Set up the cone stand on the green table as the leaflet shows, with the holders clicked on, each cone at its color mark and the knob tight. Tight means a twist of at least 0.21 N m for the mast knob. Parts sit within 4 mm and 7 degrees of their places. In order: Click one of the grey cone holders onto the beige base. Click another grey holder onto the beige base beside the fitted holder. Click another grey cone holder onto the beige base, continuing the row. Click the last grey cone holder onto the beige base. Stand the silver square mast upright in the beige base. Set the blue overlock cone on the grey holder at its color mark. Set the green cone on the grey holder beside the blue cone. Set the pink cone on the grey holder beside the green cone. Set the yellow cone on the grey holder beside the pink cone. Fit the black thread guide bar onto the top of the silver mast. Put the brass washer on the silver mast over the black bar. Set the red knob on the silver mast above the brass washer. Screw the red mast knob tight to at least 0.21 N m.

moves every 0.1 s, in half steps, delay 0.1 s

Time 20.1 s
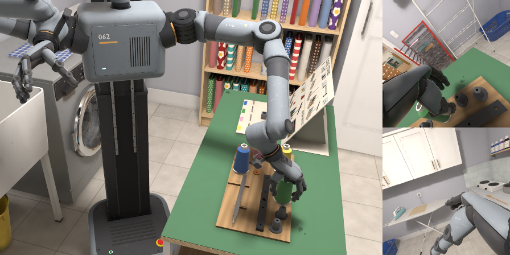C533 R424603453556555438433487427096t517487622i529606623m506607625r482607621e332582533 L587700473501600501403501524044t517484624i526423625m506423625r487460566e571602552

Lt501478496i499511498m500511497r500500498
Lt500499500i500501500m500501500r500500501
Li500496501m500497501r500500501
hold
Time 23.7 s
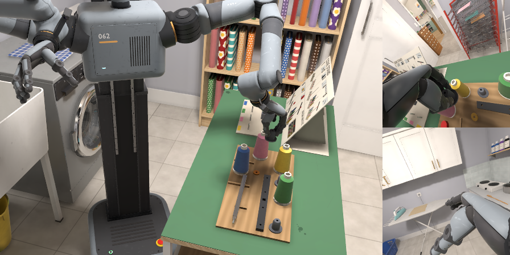C533 R424603453556555438433487427096t517487622i529606623m506607625r482607621e332581533 L583678531500600500408500460016t517470623i525438625m506437624r487458557e572585596

L491504611502464501500e468490576
L490508609500464500500e463490573
L490516609500466500500e462488561
L491524605502466501500e465486551
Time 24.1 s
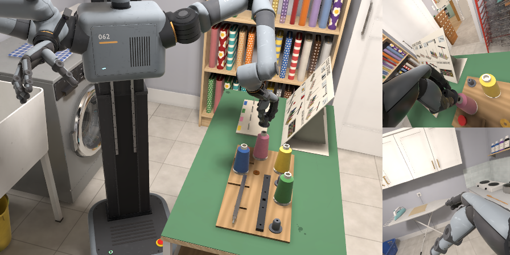C533 R424603453556555438433487427096t517487622i529606623m506607625r482607621e332582533 L581679555500600500422500438016t517470623i525438625m506437624r487458557e565582612

L492534601502468501500e469488539
L490544599502468501500e475492529
L489552594500470500500e485494516
L488556590500472500500e493496505
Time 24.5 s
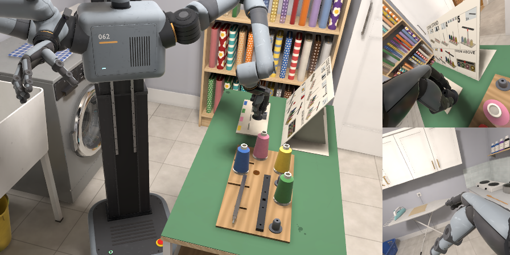C533 R424603453556555438433487427096t517487622i529606623m506607625r482607621e332582533 L579687578500600500439500420016t517470623i525438625m506437624r487458557e558580622

L488558585500474500500e506496487
L490556577502476501500e516496477
L493546551502482501500
L496534525
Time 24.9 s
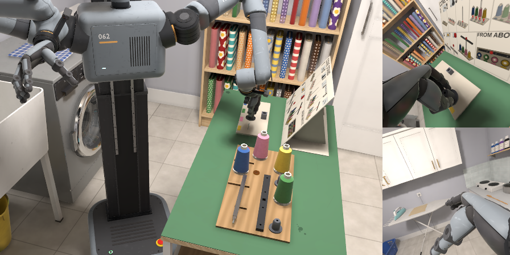C533 R424603453556555438433487427096t517487622i529606623m506607625r482607621e332582533 L577699596500600500456500410016t517470623i525438625m506437624r487458557e559578620

L498520509500498500500
L500508503
hold
hold
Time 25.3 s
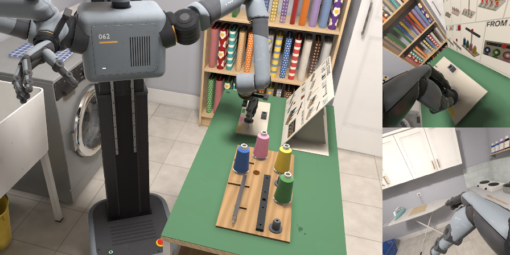C533 R424603453556555438433487427096t517487622i529606623m506607625r482607621e332582533 L576705600500600500460500408016t517470623i525438625m506437624r487458557e562580617

hold
hold
L500502500501498498500
L500506500
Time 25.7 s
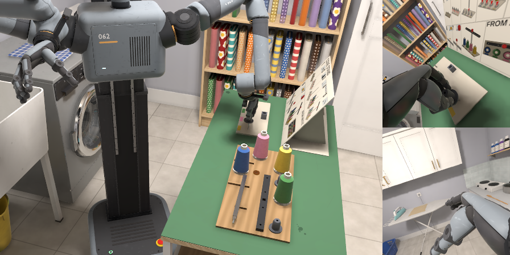C533 R424603453556555438433487427096t517487622i529606623m506607625r482607621e332582533 L576705600500600500460500408016t517470623i525438625m506437624r487458557e562580616

L501508498500500497500
L501508498501502496500
L500508500
L500508500
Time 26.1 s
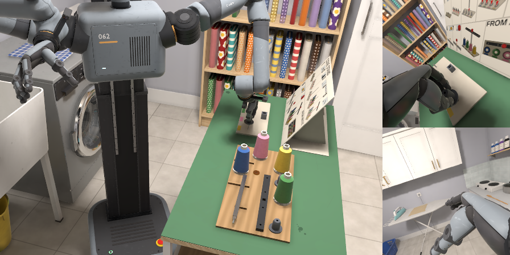C533 R424603453556555438433487427096t517487622i529606623m506607625r482607621e332582533 L577706600502600501460502408016t517470623i525438625m506437624r487458557e563581614

L500508500
L502508501
L500510500
L500500500
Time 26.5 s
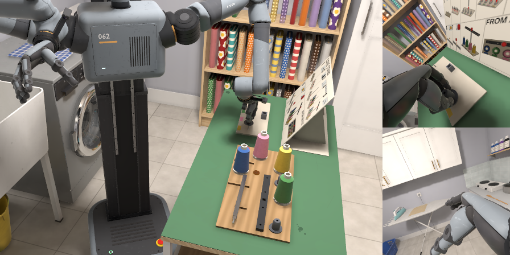C533 R423603453556555438433487427096t517487622i529606623m506607625r482607621e332582533 L577708600503600501460502408016t517470623i525439625m506438624r487458557e565582613

hold
hold
hold
hold
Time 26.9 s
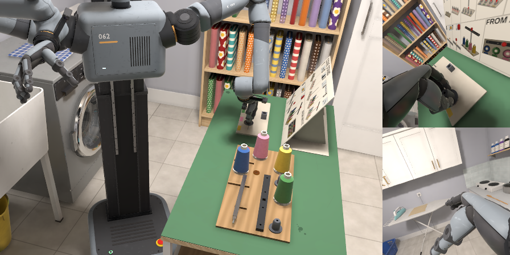C533 R424603453556555438433487427096t517487622i529606623m506607625r482607621e332582533 L577707600502600501460502408016t517470623i525439625m506437624r487458557e565582613

hold
L503500500
L504500498
L505500497
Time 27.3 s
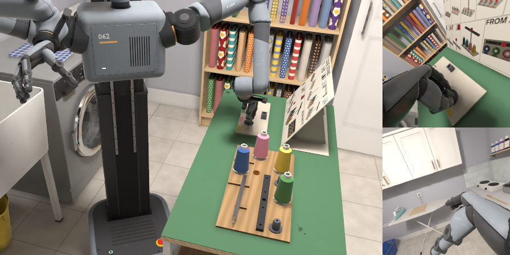C533 R424603453556555438433487427096t517487622i529606623m506607625r482607621e332582533 L577707600502600501460502408016t517470623i525439625m506437624r487458557e565582613

L504504498
L500510500
L499512502
L500508500
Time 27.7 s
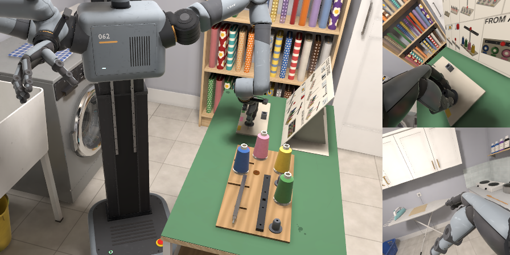C533 R424603453556555438433487427096t517487622i529606623m506607625r482607621e332582533 L577709599502600501460502408016t517470623i525439625m506437624r487458557e566583611

hold
hold
L500500500
hold
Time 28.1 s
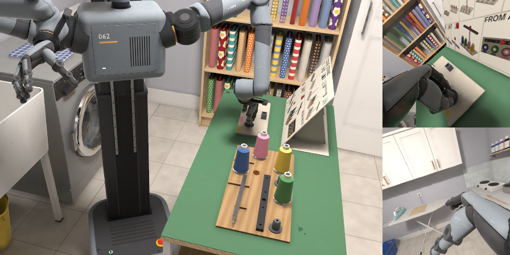C533 R424603453556555438433487427096t517487622i529606623m506607625r482607621e332582533 L577710599502600501460502408016t517470623i525439625m506437624r487458557e566583610

L500506500t504479493i499511496m500509497r500499500
L500516500t504475491i499513495m500510496
L500526500502500501500
L500532500m500510496
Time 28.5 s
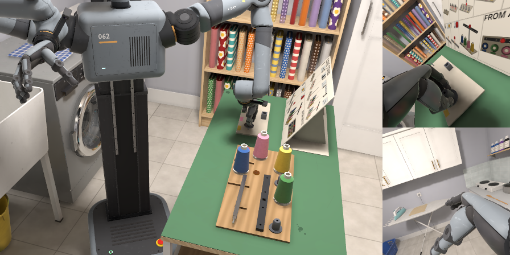C533 R423603453556555438433487427096t517487622i529606623m506607625r482607621e332582533 L577711599502600501460502408015t517470623i525439624m506438624r486457557e567584609

L502532501
L502536501
L500528500
L500520500
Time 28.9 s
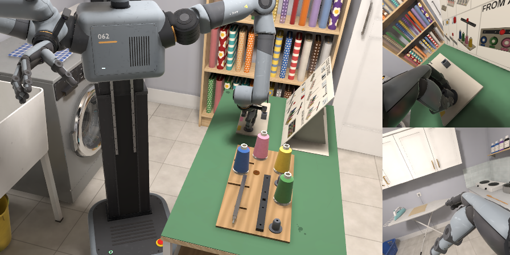C533 R423603453557554438433487427096t517487622i529606623m506607625r482607621e332582533 L577716599502600502460503408015t517470623i525439624m506438623r486457557e571588603

L500520500
hold
hold
L500510500t501486496i499507498m500506498
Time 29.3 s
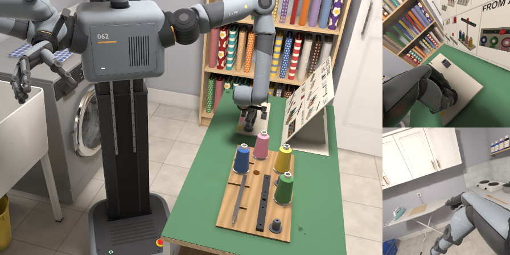C533 R423603453557554438433487427096t517487622i529606623m506607625r482607621e332582533 L577716599503600502460503408015t518470623i525439624m506438623r486457557e571588602

L500504500t500499500i500501500m500501500
L500504500t500501500i500499500m500499500
Lt500501500i500498500m500499500
Lt500501500i500498500m500498500
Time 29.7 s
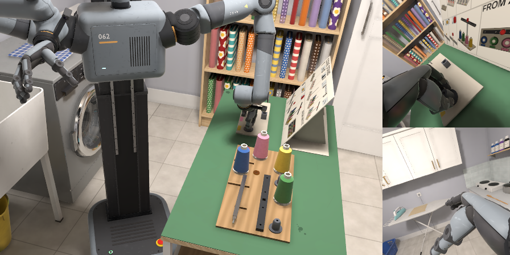C533 R424603453556555438433487427096t517487622i529606623m506607625r482607621e332582533 L577716600502600502460502408018t518472623i525438624m506437623r486457557e570588603

Lt500502500i500497500m500497500
L500500500t500507500i501492500m500492500r500501503
Li501492500m500492501r500501505
Lt499504500m500495501r500501505
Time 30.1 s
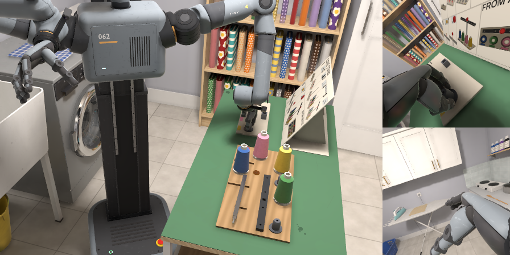C533 R424603453556555438433487427096t517487622i529606623m506607625r482607621e332582533 L577717599502600502460502408029t518476623i525432624m506431623r487458559e571588603

L500496500t499502500i500497500m500498501r500501505
L501478496t499502500i500497500m500498500r500501505
L502456488500498497500m500498500
L503442467498498493500t500502500
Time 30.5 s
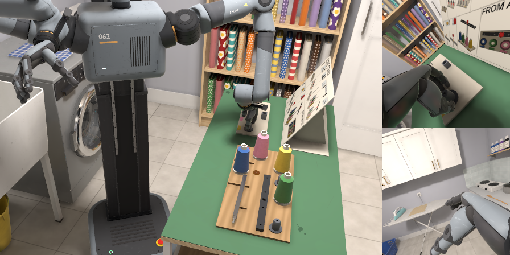C533 R424603453556555438433487427096t517487622i529606623m506607625r482607621e332582533 L578713599502600502460502408037t517480623i526427624m506427624r487459565e570587605

L505434445496498489500
L508432429496496486500
L508434422494496485500
L509438418492496484500
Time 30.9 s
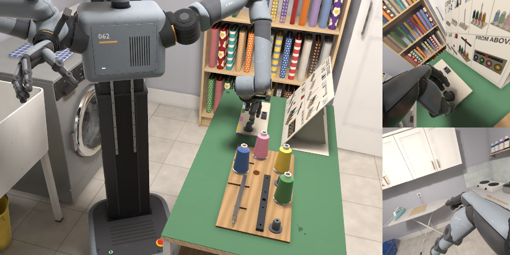C533 R424603453556554438433487427096t517487622i529606623m506607625r482607621e332582533 L579699586510599499463503407039t517481623i526426624m506426624r487459566e565582612

L507444414494496482500
L505452410494494482500
L505460404494494482500
L504472401493496479500
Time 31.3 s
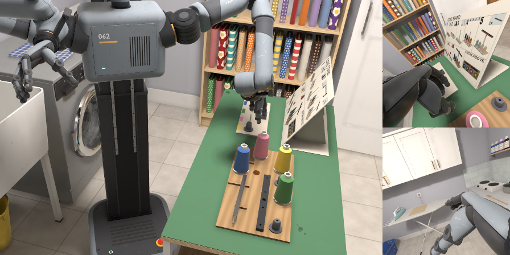C533 R424603453556555438433487427096t517487622i529606623m506607625r482607621e332582533 L581687568523597494467502406039t517481623i526426624m506426624r487459566e566582609

L504480398493496479500
L502490397492494481500
L501496396492494481500
L498500396493496479500
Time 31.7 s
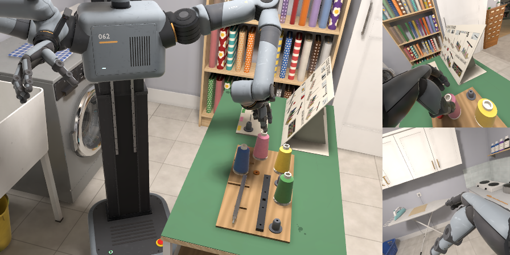C533 R424603453556555438433487427096t517487622i529606624m506607625r482607621e332582533 L582683545537592491471502404039t517481623i526426624m506426624r487459566e573588593

L500502398493496479500
L500510400493496479500
L499522405492496481500e490536397
L500546426494496485500
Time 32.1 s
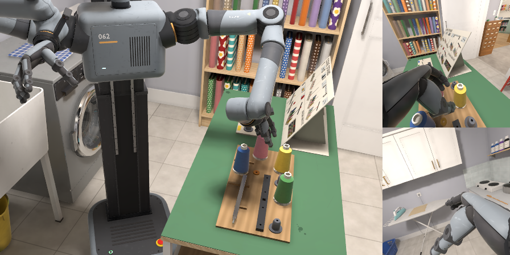C533 R424603453556555438433487427096t517487622i529606623m506607625r482607621e332582533 L582684523551585488475502403039t517481623i526426624m506426624r487459566e575595571

L500564452496498489500
L499560479
L501542496
L502522501
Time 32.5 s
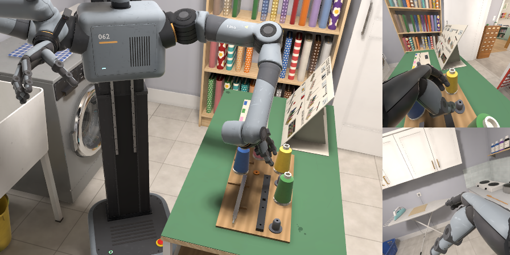C533 R424603453556555438433487427096t517487622i529606623m506607625r482607621e332582533 L582696513557581488476502403039t517481623i526426624m506426624r487459566e572604556

L500508503
L499502502
hold
hold
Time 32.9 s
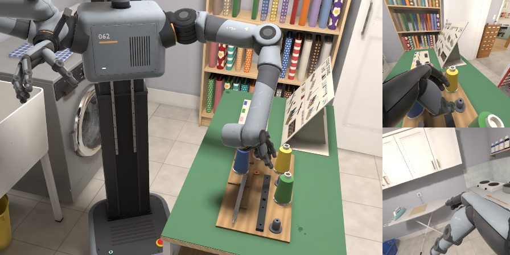C533 R424603453556555438433487427096t517487622i529606623m506607625r482607621e332582533 L582698514557581487476501403039t517481623i526426624m506426624r487459566e572606555

L500500500
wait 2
L512516497
L525536494
L533546493499498502500
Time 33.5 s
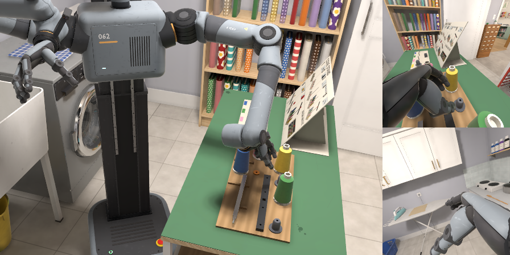C533 R424603453556555438433487427096t517487622i529606623m506607625r482607621e332582533 L583699513557581487476501403039t517481623i526426624m506426624r487459566e571607554

L535548492
L531548494499500502500
L524546496499500502500t500497500i500502500m500502500
L517538498t500492500i499507500m500508500
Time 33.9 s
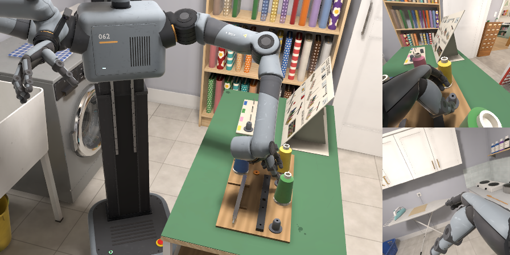C533 R424603453556555438433487427096t517487622i529606623m506607625r482607621e332582533 L591710512556582487477501403039t517481623i526426624m506426624r487459566e570613552

L512530497t500488500i499511500m500511500
L507516498t500489500i499511500m500511500
Lt500501500i500499500m500501500
Lt501497499i500500499m500501499r500500499
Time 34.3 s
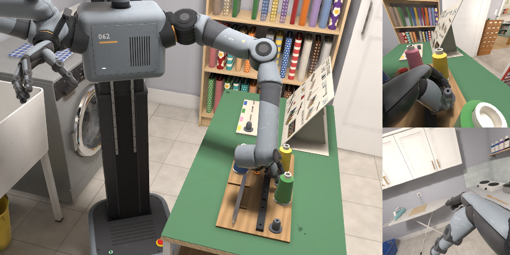C533 R424603453556555438433487427096t517487622i529606623m506607625r482607621e332582533 L594716511556582487477500403020t517472624i525435625m506436625r487459566e569617550

Lt501490497i500503499m500503498r500500497
Lt501485496i499508498m500507497
Lr500500497
L500496500m500507498r500500497
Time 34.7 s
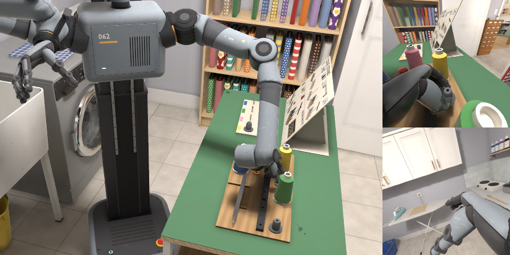C533 R424603453556555438433487427096t517487622i529606623m506607625r482607621e332582533 L594716511556582487477500403018t517470623i525435624m506436624r487459564e569617550

L500474500
L500448500r500500497
L500420500
L500400503r500499497
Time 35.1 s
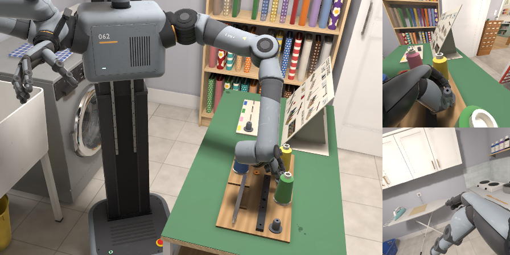C533 R424603453556555438433487427096t517487622i529606623m506607625r482607621e332582533 L594711511556582487477500403018t517470623i525435624m506436624r487459561e570613552

L501390508500498500500
L499394520501496498500
L496414547501492498500r500499498
L492438578503488500500
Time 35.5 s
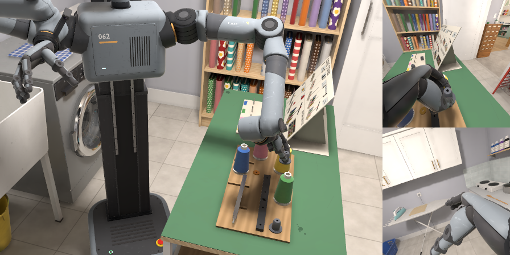C533 R424603453556555438433487427096t517487622i529606623m506607625r482607621e332582533 L593688513556582487478500402018t517470623i525435624m506437624r487458558e574600561

L490466599503486500500
L490490609500484500500
L489506611500482500500
L487512610501484498500
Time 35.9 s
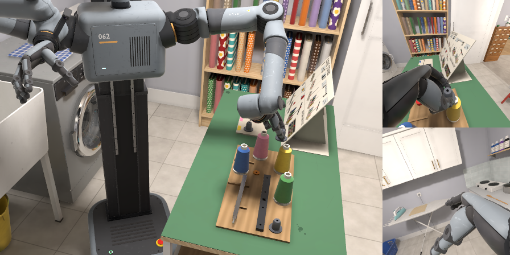C533 R424603453556555438433487427096t517487622i529606623m506607625r482607621e332582533 L591680533557582492487500401018t517470623i525435624m506437624r486458556e575593578

L485520608503484500500
L487526607502484501500
L487528607502484501500
L485530606500484500500
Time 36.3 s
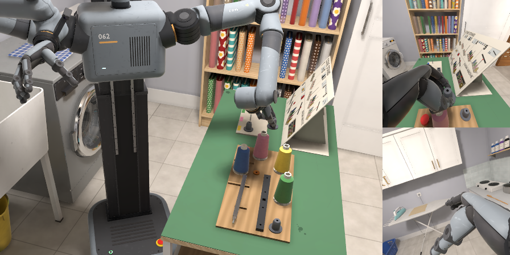C533 R424603453556555438433487427096t517487622i529606623m506607625r482607621e332582533 L588684557557582500499500400018t517470623i525435624m506437624r486458556e574589592

L486530604500484500500
L486530604502486501500
L485532606502486501500
L486532604500484500500
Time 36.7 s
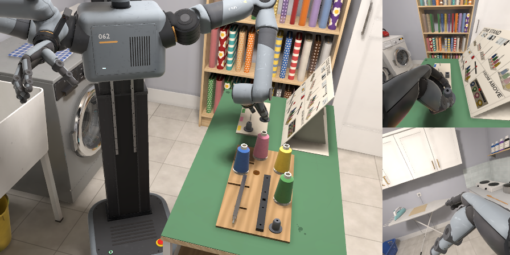C533 R424603453556555438433487427096t517487622i529606623m506607625r482607621e332582533 L586691580557582506510501400018t517470623i525435624m506437624r486458556e571586601

L486530604500484500500e486490530
L486530604502486501500
L486530598502486501500
L487528594502486501500
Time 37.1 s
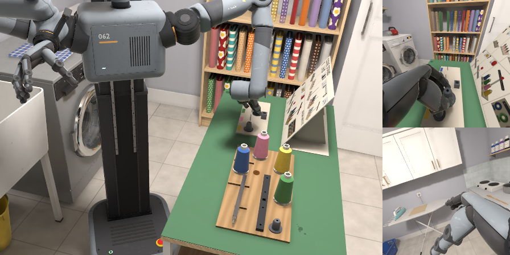C533 R424603453556555438433487427096t517487622i529606623m506607625r482607621e332582533 L583698603556582512521500402018t517470623i525435624m506437624r486458556e568584607

L492528562500490500500
L495528532
L496518512
L500508503500498500500
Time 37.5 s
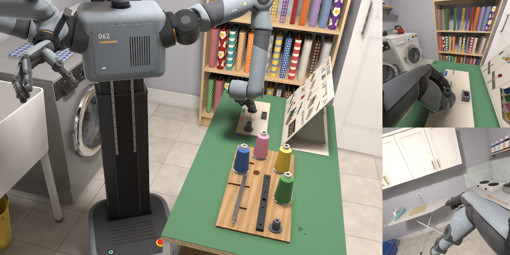C533 R424603453556555438433487427096t517487622i529606623m506607625r482607621e332582533 L581704618556581516527501404018t517470623i525435624m506437624r486458556e569585606

hold
L499500502
hold
hold
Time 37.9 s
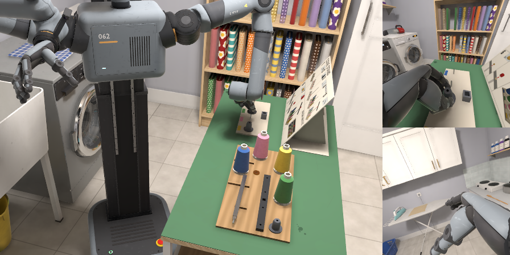C533 R424603453556555438433487427096t517487622i529606623m506607625r482607621e332582533 L581705618556581517528501404018t517470623i525435624m506437624r486458556e570586605

hold
L500502500500500503500
L500504500501500506500
L500508500501500506500
L501508498499500504500
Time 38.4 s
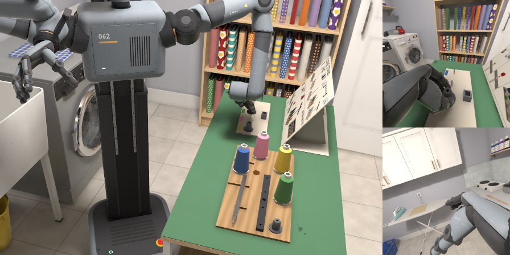C533 R424603453556555438433487427096t517487622i529606623m506607625r482607621e332582533 L581706618554583517528502404018t517470623i525435624m506437624r486458556e570586605

L500508500499500504500
L500510500500500503500
L500510500
L500508500
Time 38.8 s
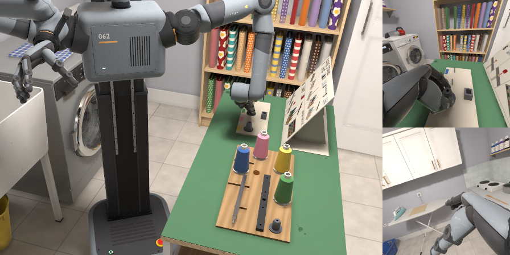C533 R424603453556555438433487427096t517487622i529606623m506607625r482607621e332582533 L581708618551584517528502404018t517470623i525435624m506437624r486458556e570587604

L500508500
L499510502
L499508502
hold
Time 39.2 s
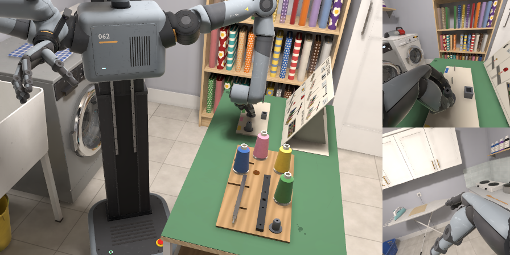C533 R424603453556555438433487427096t517487622i529606623m506607625r482607621e332582533 L581710618552584517528502404018t517470623i525435624m506437624r486458556e571589602

hold
hold
L500512500t502481494i499510497m500510496
L500524500t502478492i499512496m500511495
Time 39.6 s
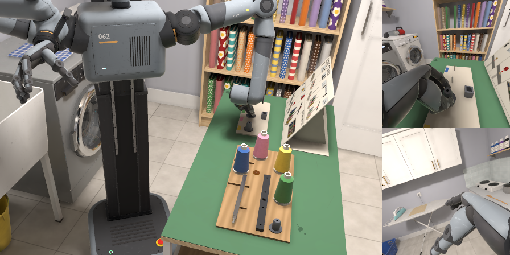C533 R424603453556555438433487427096t517487622i529606623m506607625r482607621e332582533 L581710618552584517528502404018t517470623i525435624m506437624r486458556e572590602

L499528502500500503500t502477492m500511495
L499530502
L499530502
L499532502m500510496
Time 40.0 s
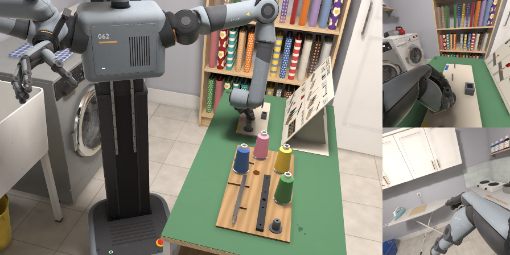C533 R423603453556555438433487427096t517487622i529606623m506607625r482607621e332581533 L581715618551584517528503404017t518470623i525436624m506438623r486458556e573594598

L499520502
hold
hold
hold
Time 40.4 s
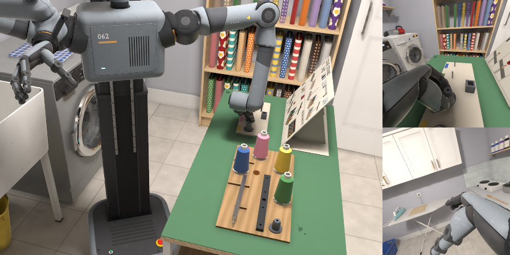C533 R423603453557555438433487427096t517487622i529606623m506607625r482607621e332581533 L581717618552584518528503404017t519470623i525437623m506438623r486458556e574596596

L500508500499500502500t500482494i499508498m500508497
L500504500t500494498i500503499m500503499
L500504503t500501500i500499500m500500499
Lt500501500m500499500
